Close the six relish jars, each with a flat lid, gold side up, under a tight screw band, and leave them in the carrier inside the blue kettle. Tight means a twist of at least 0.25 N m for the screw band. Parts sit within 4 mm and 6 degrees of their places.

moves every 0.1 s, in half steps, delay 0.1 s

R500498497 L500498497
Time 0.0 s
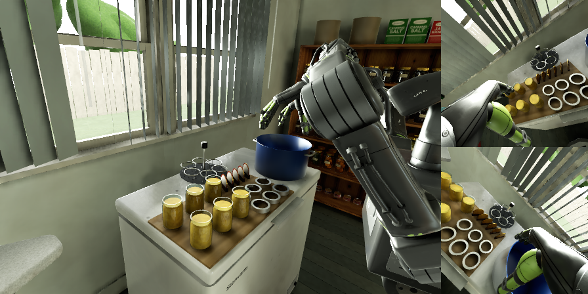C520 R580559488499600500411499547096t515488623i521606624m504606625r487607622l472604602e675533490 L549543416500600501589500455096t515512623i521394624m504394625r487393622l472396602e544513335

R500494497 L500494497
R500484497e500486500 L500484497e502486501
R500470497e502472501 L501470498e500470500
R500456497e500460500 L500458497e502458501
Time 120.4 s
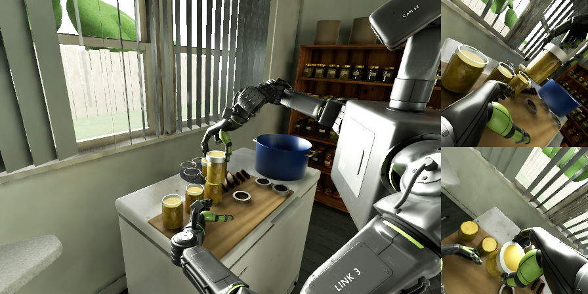C520 R499574439500600500418500557065t516506624i524586625m506586626r490543556l478542551e558526489 L503615415575521563564500423090t515506625i521401626m504400625r488400622l473403606e529596308

R455488613500518500500t501532495i499486499m500481496e535506523
R455494613502518501500t501534495i499485499e529506518
R455494613502518501500t501535495m500480496
R455498613502518501500
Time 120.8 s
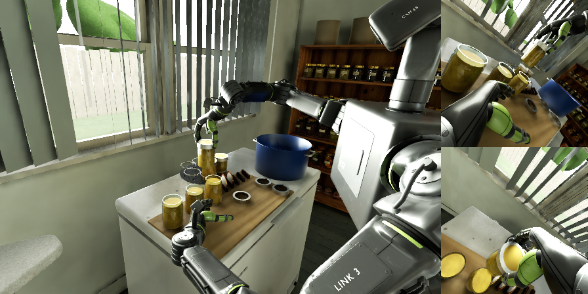C520 R488572468501600500428501569065t516506624i524586626m506586626r490543556l478542551e568528496 L503615415575521563564500423090t515506625i521401626m504400625r488400622l473403606e529596308

R453502612500518503500
R453508612500518503500
R456512609502518501500e480508490
R463516589502514501500e477506488
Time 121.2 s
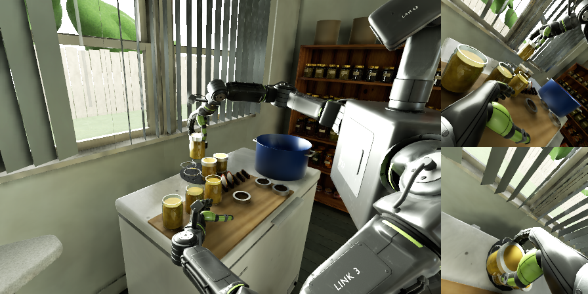C520 R477575494501600499438501579065t516506625i524586626m506586626r490543556l478542551e567531496 L503615415575521563564500423090t515506625i521401626m504400625r488400622l473403606e529596308

R473514564503510502500e478510489
R485510534503506502500e486508492
R494506508e489506495 L502496497
Re495500496
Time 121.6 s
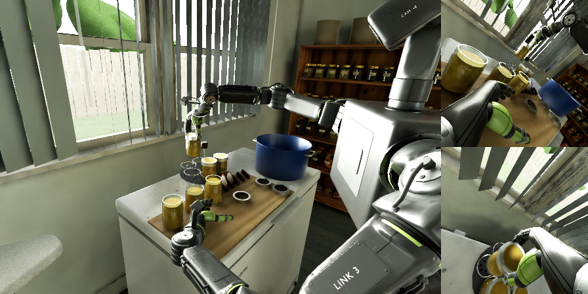C520 R473579504500600500442500581065t515506625i524586626m506586626r490543556l478542551e565532495 L503615415575521563564500423090t515506625i521401626m504400625r488400622l473403606e530596308

hold
hold
hold
hold
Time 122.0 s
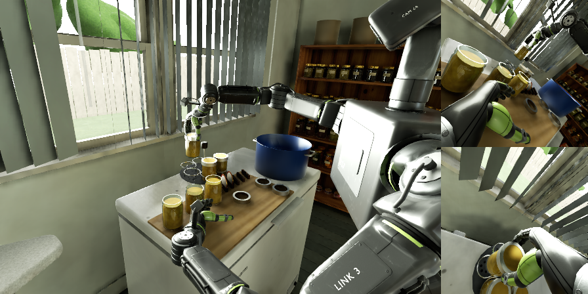C520 R473579503500600500442500581065t515506625i524586626m506586626r490543556l478542551e565532495 L503615415575521563564500423090t515506625i521401626m504400625r488400622l473403606e529596307

hold
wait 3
R502492494
hold
hold
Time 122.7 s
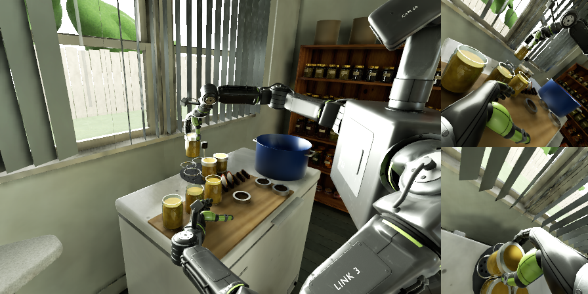C520 R473579503500600500442500581065t515506625i524586626m506586626r490543556l478542551e564532495 L503615415575521563564500423090t515506625i521401626m504400625r488400622l473403606e529596308

hold
hold
hold
R502502497
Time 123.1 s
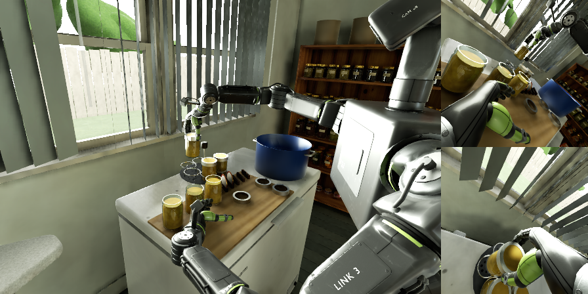C520 R473579503500600500442500581065t515506625i524586626m506586626r490543556l478542551e564532495 L503615415575521563564500423090t515506625i521401626m504400625r488400622l473403606e529596308

R502514497501502498500
R501536498
R500556497501500498500
R502570497
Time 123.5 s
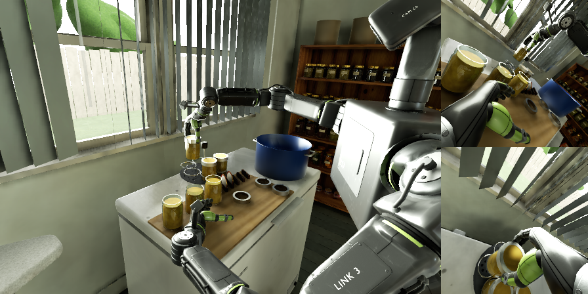C520 R473585503501600501443500582065t515506625i524586626m506586626r490543556l478542551e563535494 L503615415575521563564500423090t515506625i521401626m504400625r488400622l473403606e529596308

R502568497
R502556497t502534495m500481496
R502544497t502532496i499487499m500482496e494516495
R504534495t502529496i499488499m500483496e494512495
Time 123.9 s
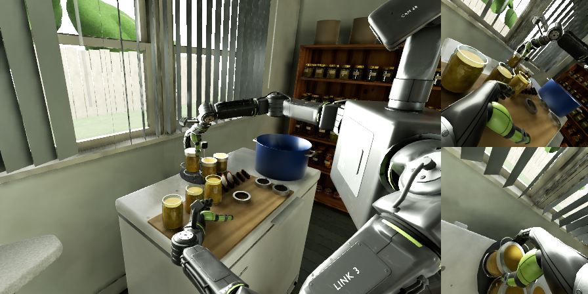C520 R473600503501600501442500582065t516506625i524586626m506586626r490543556l478542551e563541494 L503615415575521563564500423090t515506625i521401626m504400625r488400622l473403606e529596308

R504528495t501524498i499490500m500486498e494512495
R502518497t500519499i499493500m500489498
R502512497t500513500i499495500m500492499
R502504497t500504500i500498500m500497500
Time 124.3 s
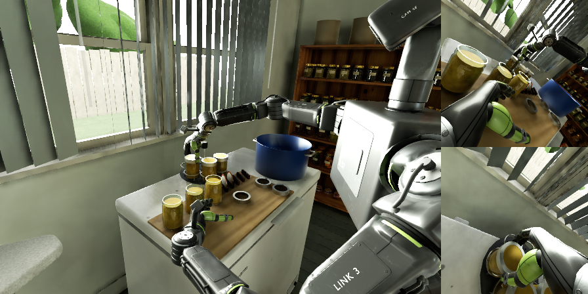C520 R473607503501600501442500582066t516506625i524587626m506586626r490543556l478542551e562543494 L503615415575521563564500423090t515506625i521401626m504400625r488400622l473403606e529596307

Rt500499500i500501500m500501500
Rt500497500i500503500m500503500
R502498497t500496500i500505500m500505500
Rt499495500i500506500m500506500r500498504l500499504
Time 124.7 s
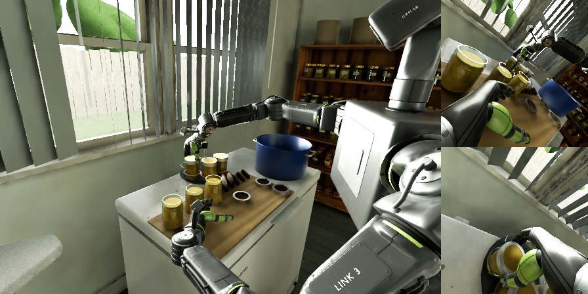C520 R473607503501600501442500582070t516503625i524588626m506588626r490543556l478542551e562543494 L503615415575521563564500423090t515506625i521401626m504400625r488400622l473403606e529596307

Rt499498500i500503500r500499503l500499503
Rm500502500r500498507l501498506
Rr500499504l500499503
Rt500501500l500500503
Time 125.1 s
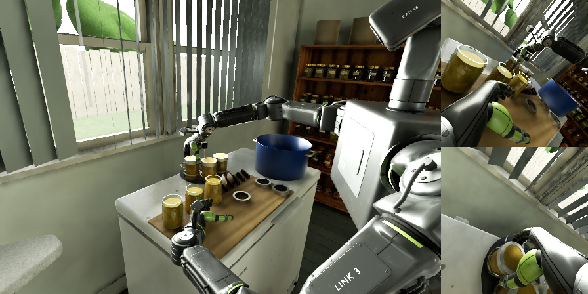C520 R473607503501600501442500582078t515500625i524593626m506594626r490541561l478540556e562543494 L503615415575521563564500423090t515506625i521401626m504400625r488400622l473403606e529596308

Rr500500502l500500502
Rr500500502
Rr500500502
Rr500500502l501500501
Rr500500502
R503494500 L502486497500498500500
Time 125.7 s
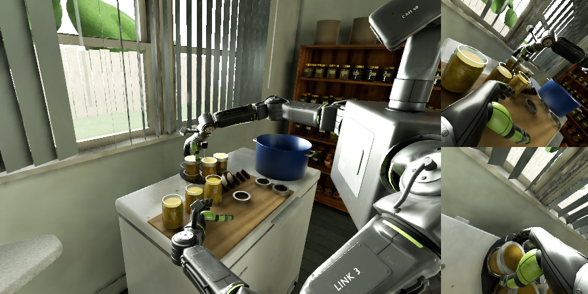C520 R473607503501600501442500582078t515500625i524593626m506593626r490540565l479540559e562543494 L503615415575521563564500423090t515506625i521401626m504400625r488400622l473403606e529596308

R503490500502500501500l500499501 L502466497500496500500
R502476497502498501500t500503500m500499499 L502438497500492500500
R505462496502496501500t500508500i500497500m500496499r500500497l500500498 L502406497500488500500
R519456491500486500500t500510500i500491500m500490500r499500500l501500500 L502388494502486501500e471450454
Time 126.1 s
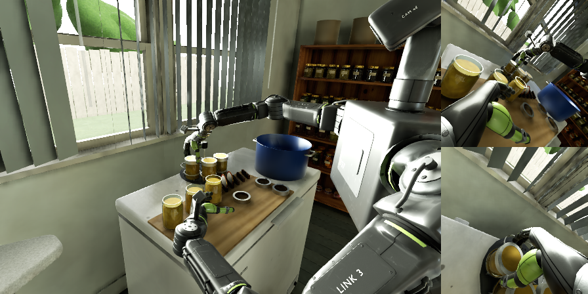C520 R473603503500600502441499581074t515503625i524592626m506592625r490540566l479539559e563542494 L503603415571521567568500427090t515506625i521401626m504400625r488400622l473403606e527592301

R537462483500470500500t500510500i500489500m500488500r500500501l500500501 L500384490502486501500
R556472477500456500500t500511500i500489500m500488500r500500502l500500501 L484400481501484498500
R571486470498444499500t500510500i500489500m500488500 L460426466501484498500
R578494468498434499500t499509500i500488500m500488500 L436448449500486500500
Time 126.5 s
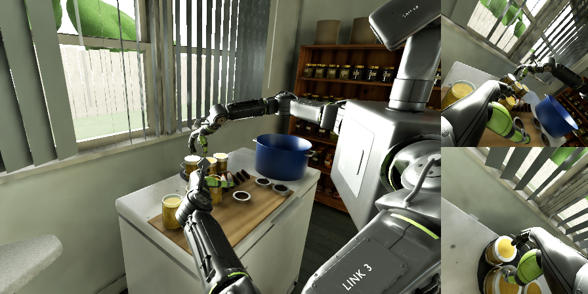C520 R482598500500600502423499564051t516514625i524580626m506580625r490540566l479539560e573540500 L500583412564521574576500435090t515506625i521401626m504400625r488400622l473403606e522582294

R580496464497432500500t499509500i500487500m500488500e598498529 L418464436500486500500
R579500466499432502500t500510500i500494500m500495500e594498521 L410478430500484500500
R575504468499434504500t500508500i500494500m500495500e588504512 L408490429501484498500
R571512470497440508500t500504500m500497500e580508506 L408502429501486498500
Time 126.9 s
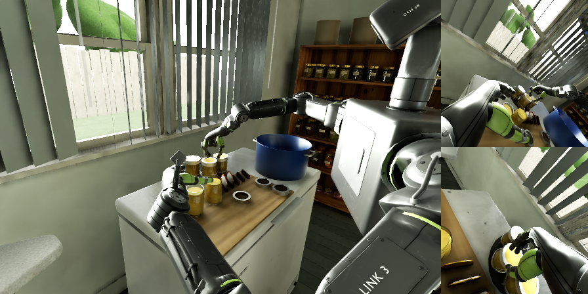C520 R501598492498600502401498512026t515527625i524568626m506568625r490540566l479539559e599540507 L479576397554521582584500445090t515506625i521401626m504400625r488400622l473403606e523576286

R563516474496446512500t500502499i500496499e572506503 L410512430500486500500
R557518479496450512500t501509497i499494498m500495498r500500498l500500498 L414524435500484500500
R551522480496456512500t500501500i500499500m500499500r499500500l501500500 L422534441500484500500
R539526484496466512500r500500501l500500501 L442554453500484500500
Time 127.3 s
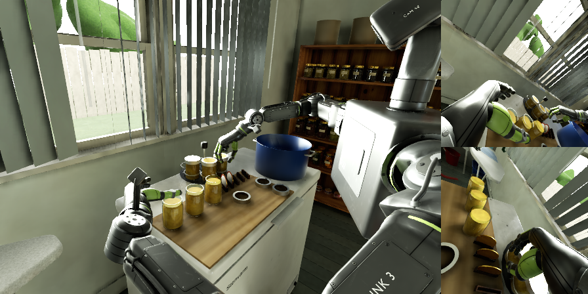C520 R512602488491600498403490478016t516532623i523562625m506563624r490540565l478539559e611541507 L462580384545521587589500454090t515506625i521401626m504400625r488400622l473403606e523577286

R527528490497476510500m500502501r500500501 L470582473502484501500e515532511
R516524495498486506500i500501500 L491604489500484500500
R508518496 L501612496500484500500
R504512498 L504600501500486500500
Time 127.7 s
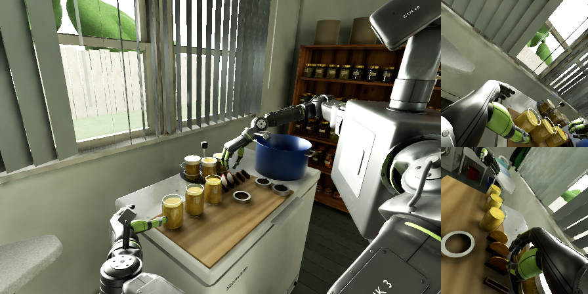C520 R516607486485599495408484464020t515529624i524564625m506564625r490540566l478539560e617541507 L455599379535521591593500464090t515506625i521401626m504400625r488400622l473403606e526584289

L506580505500488500500
L505550506
L505522506499496502500
hold
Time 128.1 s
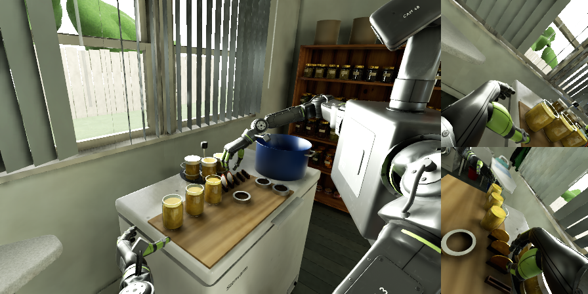C520 R517609486485599494408484464020t515529625i524564625m506565625r490540566l478539560e616542507 L456615381528521594596500471090t515506625i521401626m504400625r488400622l473403606e531593295

L503498500500500500500
L501498498
hold
hold
hold
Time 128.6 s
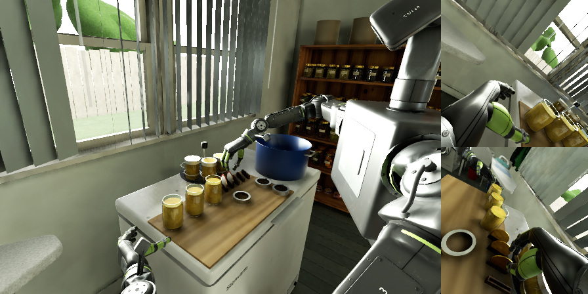C520 R517609486485599494408484464020t515529625i524564625m506565625r490540566l478539560e616542507 L456615381528521594596500471090t515506625i521401626m504400625r488400622l473403606e532593295

R502508497t500504499i500499499m500499499l501500499
R502518497t501508498i499497499m500497499r500500497l501500498
R502522497t500503500i500499500m500499500r500500499l501500500
R502520497t500504499i500498500m500498500r500500499l500500499
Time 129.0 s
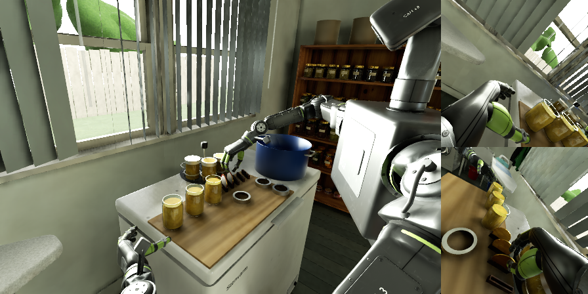C520 R517612486485599494408484464013t516535623i523562625m506563624r490540565l479539559e615542507 L456615381528521594596500471090t515506625i521401626m504400625r488400622l473403606e531593295

R500510497500502500500t499501501i500498501m500497501r500500501l500500501
R501502498t500502501i500497501m500496501r500500501
Rt500501501i500496500m500496500
Ri500498499m500498499
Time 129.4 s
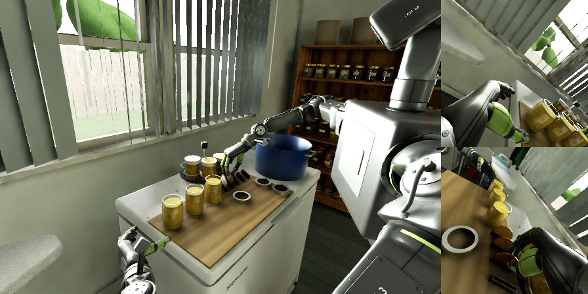C520 R517614486485599494408484464009t515536625i524560626m506559626r490540566l479539559e615542507 L456615381528521594596500471090t515506625i521401626m504400625r488400622l473403606e531593295

Rt501507498i500496499m500496499r500500499l500500499
Rt500505500i500496500m500496500r500500501l500500501
Ri500497501r500500501l500500501
Rt499500501i500496501r500500501l500500501
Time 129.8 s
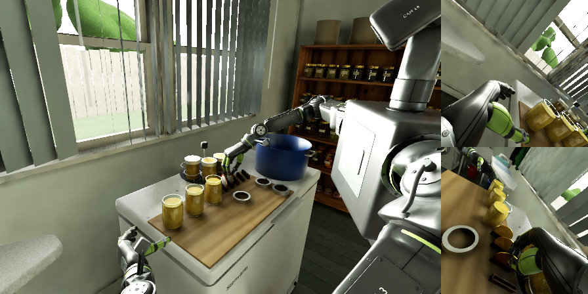C520 R517614486485599494408484464001t515540624i524556625m506556625r490540566l479539560e615542507 L456615381528521594596500471090t515506625i521401626m504400625r488400622l473403606e531593295

Ri500499500
Rt500506498i499498499m500498499r500500498l500500499
Rt501511496i499497498m500496498r500500497l501500497
Rt502513494i499495497m500495497
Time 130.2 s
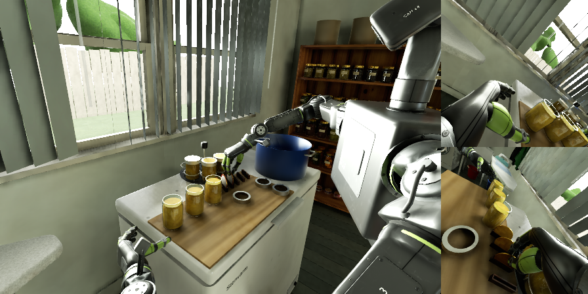C520 R517614486485599494408484464000t515540624i523555626m506555625r490540566l478539560e615542507 L456615381528521594596500471090t515506625i521401626m504400625r488400622l473403606e531593295

Rt502511495r500500497l501501497
Rt501511496i499493498m499493498r500500497l501500497
Ri499494498r500500497
Rr500500497l500500498
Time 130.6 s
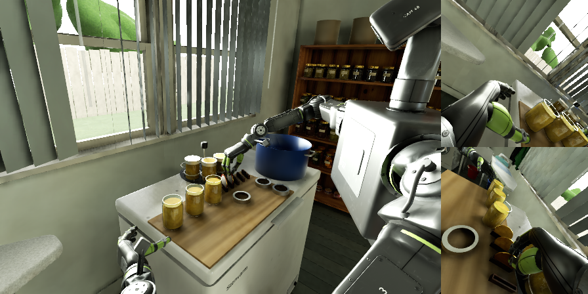C520 R517614486485599494408484464000t515541624i524554625m506554625r490540561l479539555e615542507 L456615381528521594596500471090t515506625i521401626m504400625r488400622l473403606e531593295

Rt501512496m500495497r500500497l500500498
R501492498
R500482497r500501497l500501498
R501466496503498500500
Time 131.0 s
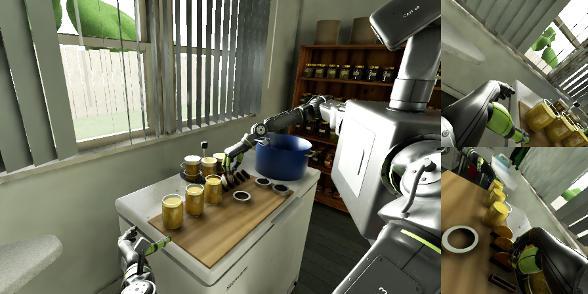C520 R517613486485599494408484465000t515541624i524554625m507554625r490540558l479540553e615542507 L456615381528521594596500471090t515506625i521401626m504400625r488400622l473403606e531593295

R500452490506492499500
R493440473513478499500r499501499l500501499
R484430454526462499500
R478426435536448499500
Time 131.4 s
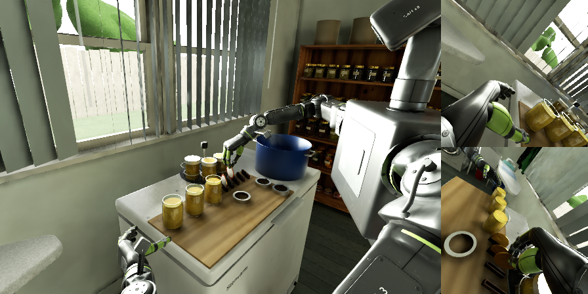C520 R516603482486599500413488453000t515541624i524554625m507554625r490541557l478541552e615541507 L456615381528521594596500471090t515506625i521401626m504400625r488400622l473403606e531593295

R475424425541440498500m499494497r500502499l500501499
R476430421543438499500e417474499 Le500500503
R475438418543436499500
R473456411544436497500
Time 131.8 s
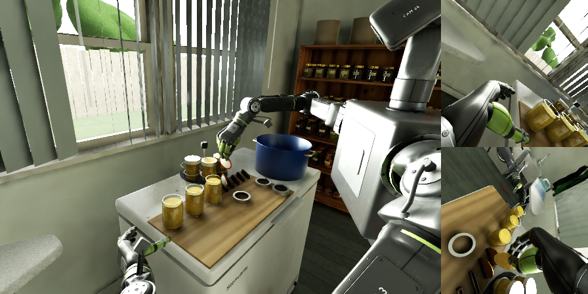C520 R510587467481595524442509419000t515541624i524554625m506554625r490543556l478542551e601538507 L456615381528521594596500471090t515506625i521401626m504400625r488400622l473403606e532593295

R471478400544436497500
R469490396543436499500
R468496398543436499500e380468448
R470502399543436499500e378466429
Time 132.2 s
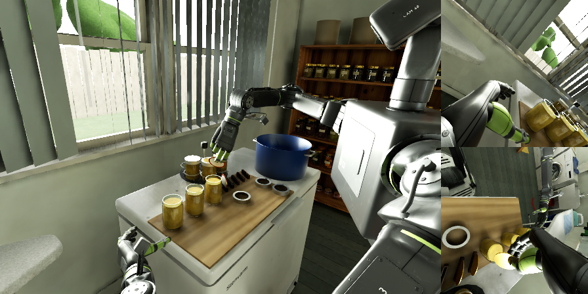C520 R501583444464583543492543410000t515541624i524554625m506554625r490543556l478542551e570530498 L456615381528521594596500471090t515506625i521401626m504400625r488400622l473403606e532593295

R470508399543436499500e385472419
R470516402543438499500e394480411
R473522404543438499500e404486404
R474532407543436499500e415492396
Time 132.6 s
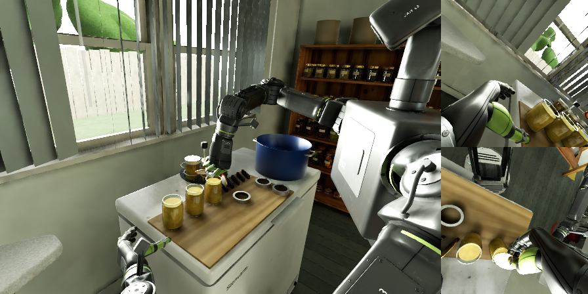C520 R494585425445570546527567431000t515541624i524554625m506554625r490543556l478542551e552525484 L456615381528521594596500471090t515506625i521401626m504400625r488400622l473403606e532593295

R473540411540436499500
R478540428534446500500
R486534448526460499500
R493522473514478501500
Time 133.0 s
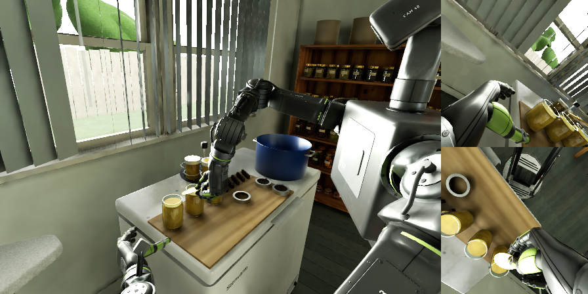C520 R487594406427558536551582473000t515541624i524554625m506554625r490543556l478542551e535526459 L456615381528521594596500471090t515506625i521401626m504400625r488400622l473403606e532594295

R499512492504492501500
hold
hold
R504498501t502512495
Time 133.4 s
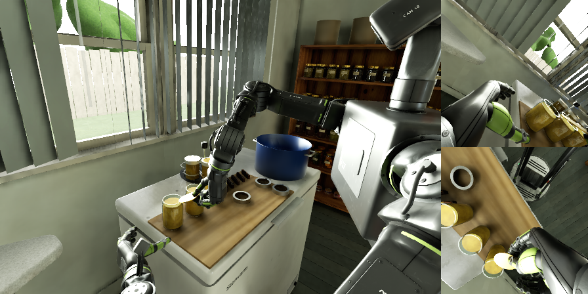C520 R487596405425557535552582476000t515541624i524554625m506554625r490543556l478542551e534527457 L456615381528521594596500471090t515506625i521401626m504400625r488400622l473403606e532594295

hold
hold
hold
hold
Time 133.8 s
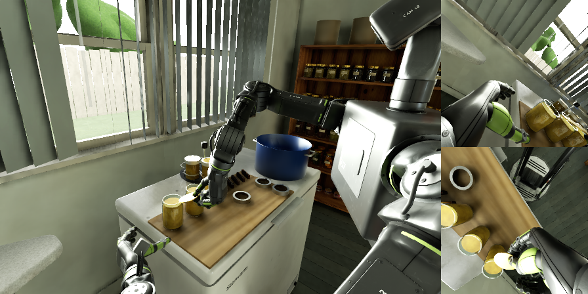C520 R487596404425557535552582476000t515541624i524554625m506554625r490543556l478542551e534527457 L456615381528521594596500471090t515506625i521401626m504400625r488400622l473403606e532594295

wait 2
R502498504
hold
R502498504
hold
R503498502
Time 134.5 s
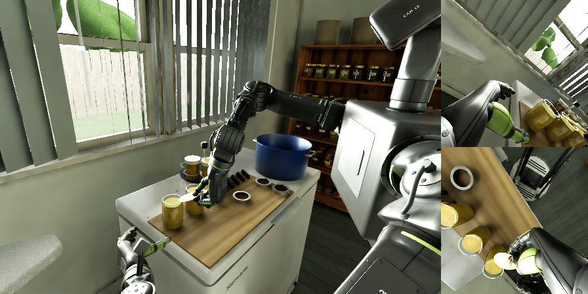C520 R487596405425557535552582476000t515541624i524554625m506554625r490543556l478542551e534527457 L456615381528521594596500471090t515506625i521401626m504400625r488400622l473403606e532594295

R500498503
R486496509500500497500
R467496518500500493500
R452496525500498490500
R444498529497498490500
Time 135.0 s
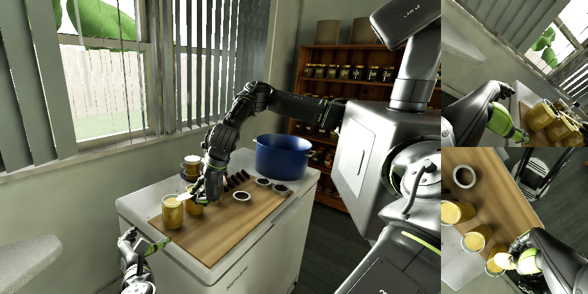C520 R483595407427559535554581476000t515541624i524554625m506554625r490543556l478542551e534528457 L456615381528521594596500471090t515506625i521401626m504400625r488400622l473403606e532594295

R452504525
R467508518500500497500
R483508510
R494506505
